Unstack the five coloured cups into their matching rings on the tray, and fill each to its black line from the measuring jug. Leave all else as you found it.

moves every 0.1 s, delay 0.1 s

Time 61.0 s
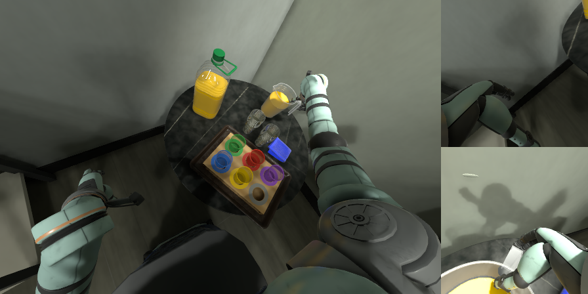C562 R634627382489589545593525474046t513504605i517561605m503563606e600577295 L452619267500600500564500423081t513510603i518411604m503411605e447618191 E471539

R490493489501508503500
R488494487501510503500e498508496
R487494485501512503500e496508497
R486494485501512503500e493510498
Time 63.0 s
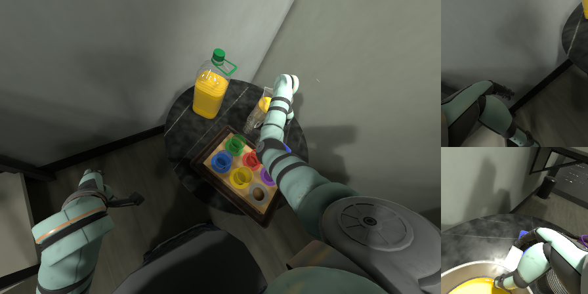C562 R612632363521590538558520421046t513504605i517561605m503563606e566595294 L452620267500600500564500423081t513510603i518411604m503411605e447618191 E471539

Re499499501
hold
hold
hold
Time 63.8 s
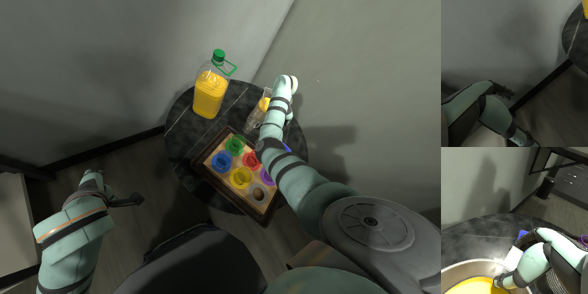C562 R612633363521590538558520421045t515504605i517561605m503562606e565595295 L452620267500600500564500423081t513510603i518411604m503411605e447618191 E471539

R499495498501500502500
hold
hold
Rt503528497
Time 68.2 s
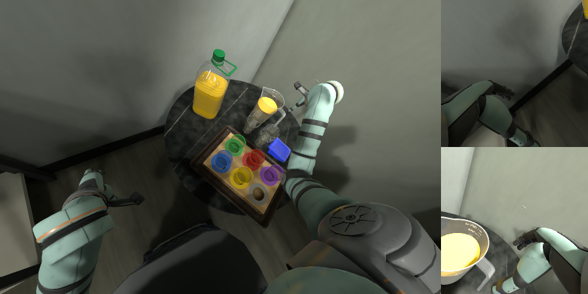C562 R614609361492598518576494565072t513497604i517581606m503582605e591604274 L452620267500600500564500423081t513510603i518411604m503411605e447618191 E471539

R499499500501482497500
R499500500501482497500
R499500499501482497500
R499499499501481497500
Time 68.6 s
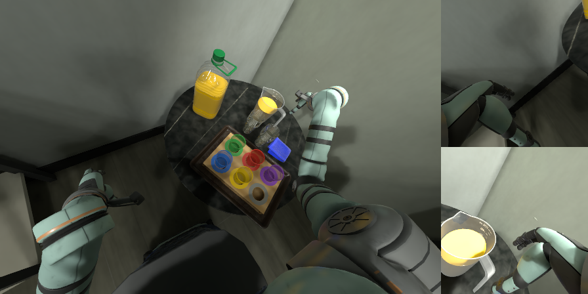C562 R614610361492598517554490584072t513497604i517581606m503582605e600602269 L452620267500600500564500423081t513510603i518411604m503411605e447618191 E471539

R499499500502481497500
R499499500502482497500
R498500500502482497500
R499500500503481497500
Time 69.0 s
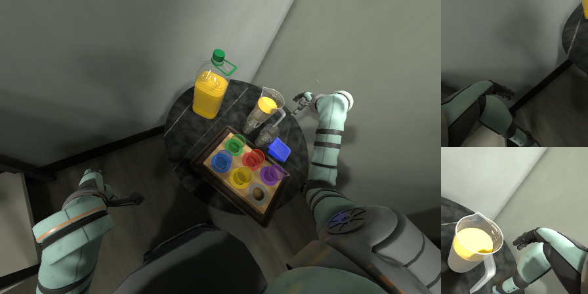C562 R613610362493598517528486595072t513497604i517581606m503582605e606600265 L452620267500600500564500423081t513510603i518411604m503411605e447618191 E471539

R499499500503481497500
R499500500503482498500
R499500500503482498500
R499500501503481498500
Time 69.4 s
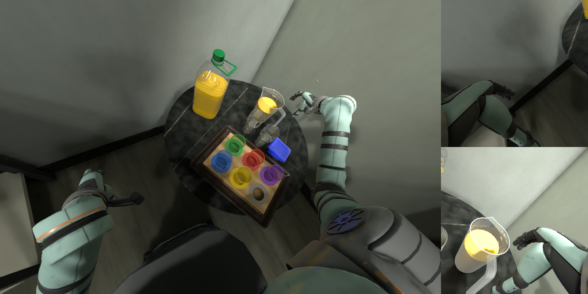C562 R613611362491598519499481598072t513497604i517581606m503582605e611597263 L452620267500600500564500423081t513510603i518411604m503411605e447618192 E471539

R499499501503481498500e502495506
R499499500503481498500
R499499500503481498500
R500499501504482499500
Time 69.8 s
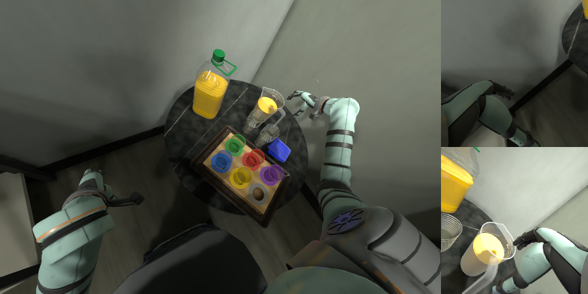C562 R612612363489597520470477593072t513497604i517581606m503582605e613594264 L452620267500600500564500423081t513510603i518411604m503411605e447618191 E471539

R500500501504482499500
R500503501504483499500
R500506501503486499500
R499511500501492499500
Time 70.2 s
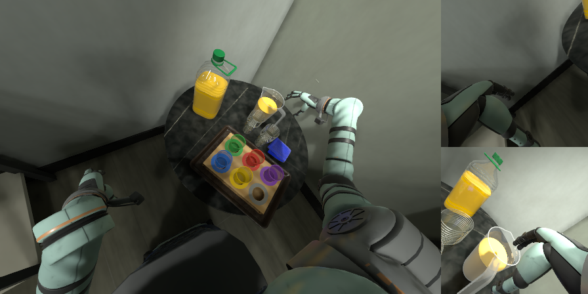C562 R612613364484596522447473580072t513497604i517581606m503582605e614591268 L452620267500600500564500423081t513510603i518411604m503411605e447618191 E471539

R499514499
R499508499
R500501499500500500500
hold
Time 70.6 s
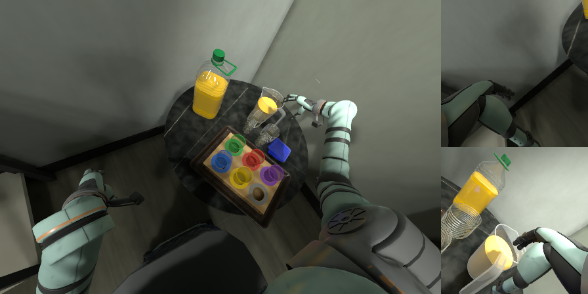C562 R612618364484596522443473577072t513497604i517581606m503582605e612592270 L452620267500600500564500423081t513510603i518411604m503411605e447618191 E471539

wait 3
R500498499
R501498500
hold
R500498499
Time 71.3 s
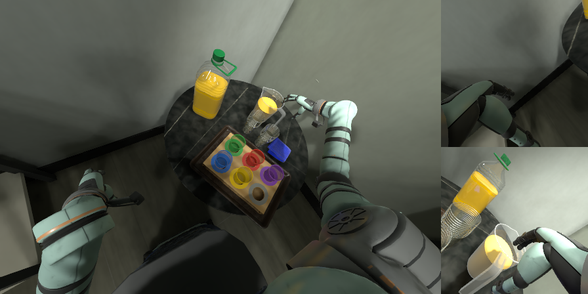C562 R612618364484596522443473577072t513497604i517581606m503582605e612592270 L452620267500600500564500423081t513510603i518411604m503411605e447618191 E471539

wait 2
R496503501500503500500
R493507503500506500500
R493510503501505500500
R495512502501503500500
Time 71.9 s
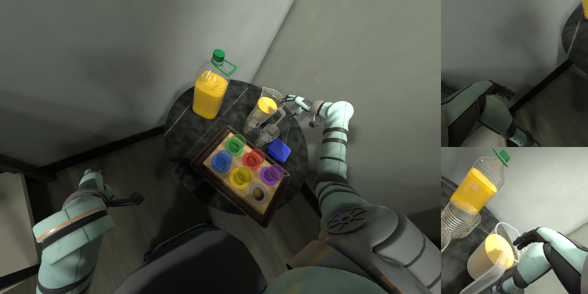C562 R611621365485596522446473580072t513497604i517581606m503582605e611593270 L452620267500600500564500423081t513510603i518411604m503411605e447618191 E471539

R498514500500502500500
R499515499e490506504
R499515499
R500514499
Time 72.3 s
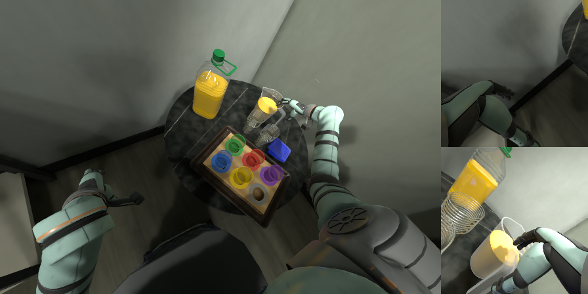C562 R610628366485596523449472581072t513497604i517581606m503582605e607596270 L452620267500600500564500423081t513510603i518411604m503411605e447618191 E471539

R500513499
R499510499
R499505499
Ri501500500
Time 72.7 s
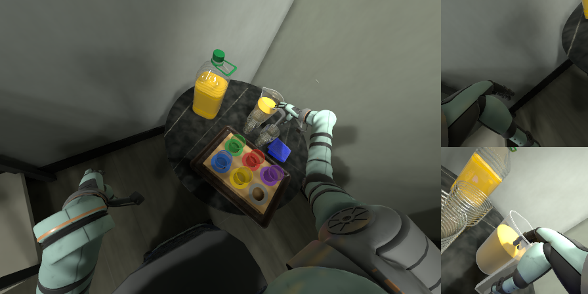C562 R610629364485596524450472582072t513497604i517582605m503582605e604593268 L451615267500600500563500422081t513510603i518411604m503411605e445613191 E471539

hold
Rt500504500m500497500
Rt500506500i500499500m500495500
hold
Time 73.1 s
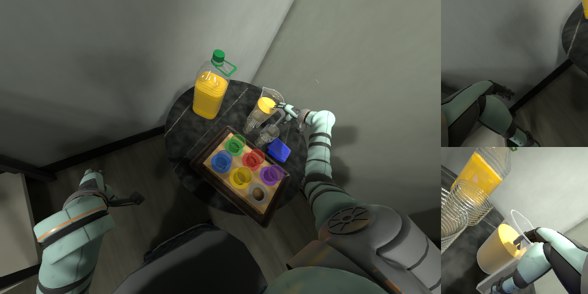C562 R610629364486596524450472582072t513497604i518583605m503581605e604593268 L451615267500600500563500422081t513510603i518411604m503411605e445613191 E471539

Rt500505500m500495500
Rt500506500m500495500
Rm500495500
Rt500505500m500495500
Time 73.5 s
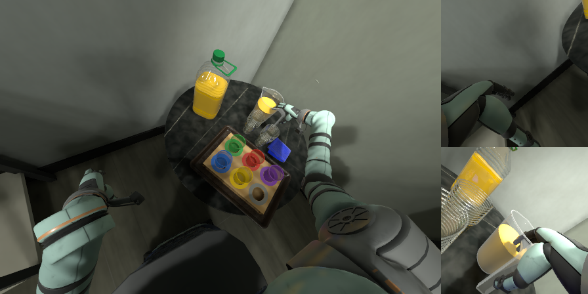C562 R610629364486596524450472582063t513504604i518583605m503575605e604593268 L451615267500600500563500422081t513510603i518411604m503411605e445613191 E471539

Rt499500500m500495500
Rm500498500
Rt500512500i500490502m500497500
Rt502525497i500482502m500493499
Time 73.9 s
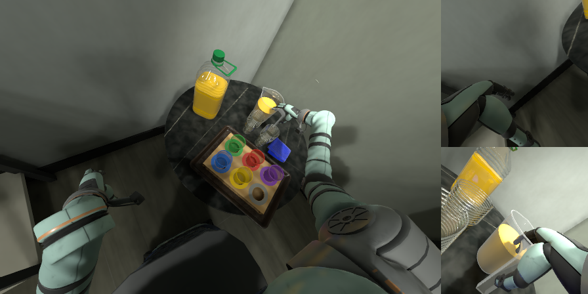C562 R610629364486596524450472582060t513506604i518584605m503572605e604593268 L451615267500600500563500422081t513510603i518411604m503411605e445613191 E471539

Rt503534493i500476501m500490498
Ri500481500m500490498
Rt503535492i499487500m500489498
Rt503535491i499492500
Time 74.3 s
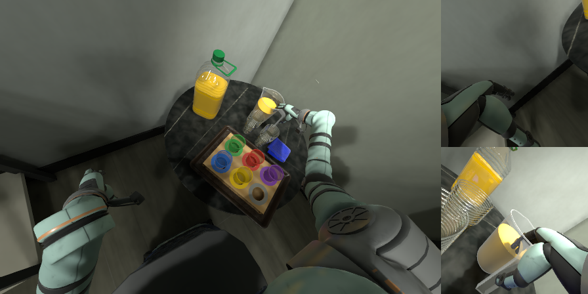C562 R610629364486596523450473582050t512507605i518570606m504570605e605593268 L451615267500600500563500422081t513510603i518411604m503411605e445613191 E471539

hold
hold
R500496500 L500495500
R499487501502500501500e505485499 L500487500501500500500e498489500
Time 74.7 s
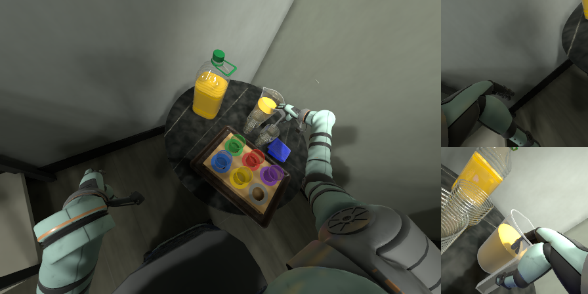C562 R610629364486596523450473582050t512508605i517570606m503570605e605592268 L451615267500600500563500422081t513510603i518411604m503411605e445613191 E471539

R499476501e509469497 L500478499e494475497
R500466499503500501500e507462498 L500471497501500501500e494467496
R501461497e506463498 L499471497e496468498
R499467498e502467500 L499475499e495469498
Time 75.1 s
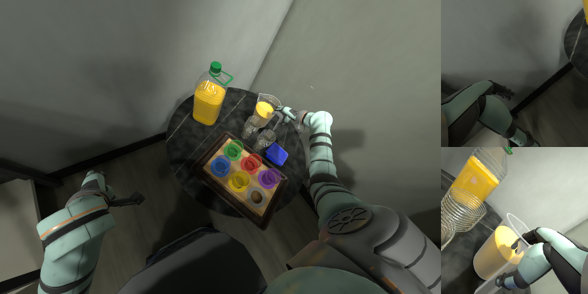C562 R605635367486596523449473582051t512507605i517571606m503569606e604595270 L447619268499600501563501423081t513510603i518411604m503411605e442618192 E471539

R499475498e498470502 L500480499500500499500e493470496
R500479498e497471502 L500483499e492470495
R500481498e495471504 L500486498e491470494
R500488497501500500500e492475506 L499493498499500499500e489473494
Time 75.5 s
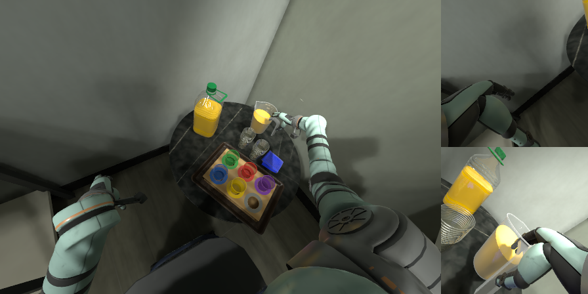C557 R599638381485596522447473580051t512507605i517571606m503569606e601593284 L444623278499600501566501425081t513510603i518411604m503411605e439618200 E471539

R500496497e493488505 L500499498
R499498498e497499503
Re500503501
Rt504535492
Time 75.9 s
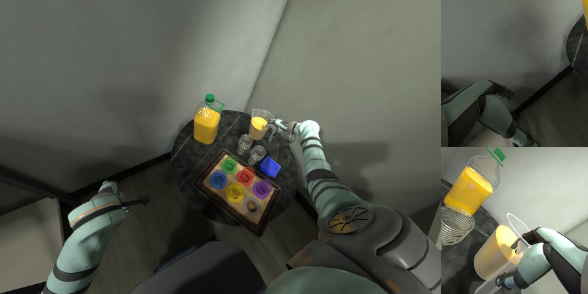C556 R596648383486597521447475581051t512507605i517571606m503569606e596597288 L441632281500600500565500424081t513510603i518411604m503411605e432621200 E471539

hold
R500490497503500502500 L499498498
R501485496504500503500
R503478495505500504500
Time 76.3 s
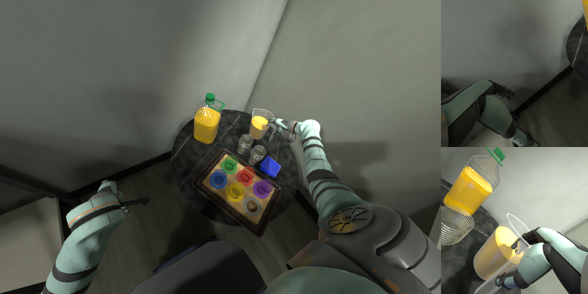C556 R597647381486597522447474581051t512507605i517571606m503569606e597597285 L441632279500600500565500424081t513510603i518411604m503411605e432621199 E471539

R504471493507500506500
R501466492507498506500
R494462490505496505500
R485462489504494504500
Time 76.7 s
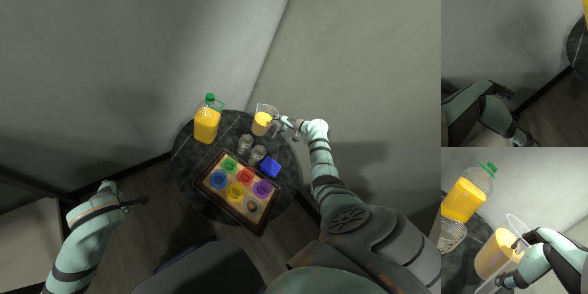C556 R598637379480594527448467579051t513507605i517571606m503569606e601598280 L441632279500600500565500424081t513510603i518411604m503411605e432621199 E471539

R474466486503492503500
R466471482502490502500
R462476479502490502500
R461482476502490502500
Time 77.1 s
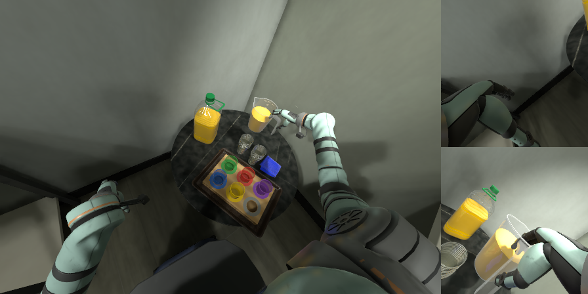C556 R588625373476594526440465572051t513507605i517571606m503569606e605598275 L441632280500600500565500424081t513510603i518411604m503411605e432621199 E471539

R460487475502490502500
R460492474502491502500
R460495473502491502500
R460498473501492503500
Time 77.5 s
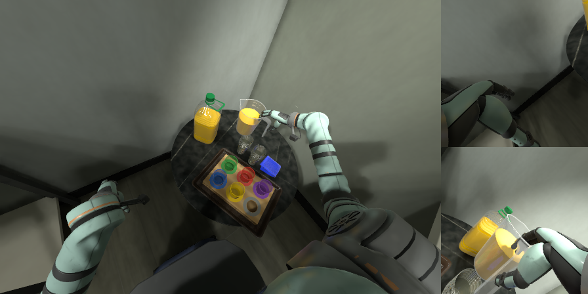C556 R571621363473594522431465563051t513507605i517571606m503569606e607600269 L441632280500600500565500424081t513510603i518411604m503411605e432621199 E471539

R460499473501492503500
R460501473502492502500e488515490
R460502473502493502500
R461502473501493503500
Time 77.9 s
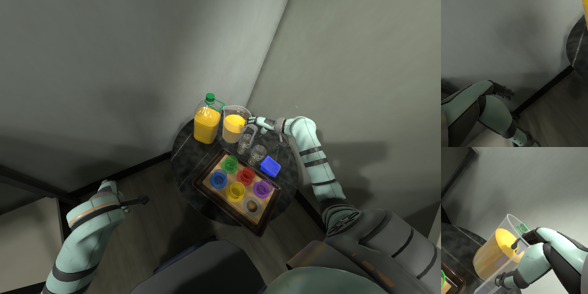C556 R553622352470594519424465554051t513507605i517571606m503569606e604604264 L441632280500600500565500424081t513510603i518411604m503411605e432621199 E471539

R461502473501492503500
R461503474501493502500e484513493
R461503474501493502500
R461503474501493503500
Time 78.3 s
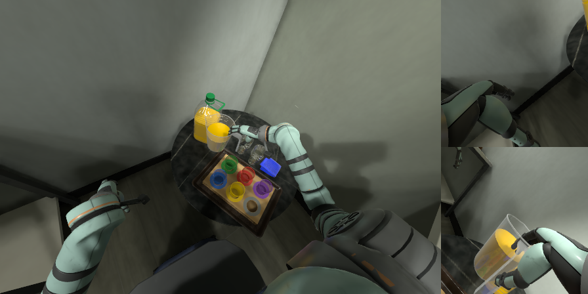C556 R536625341468594515418465546051t513507605i517571606m503569606e600609261 L441632280500600500565500424081t513510603i518411604m503411605e433621199 E471539

R461502474501493503500
R460501474501493503500e480513494
R460501474501493502500
R462500475501494502500
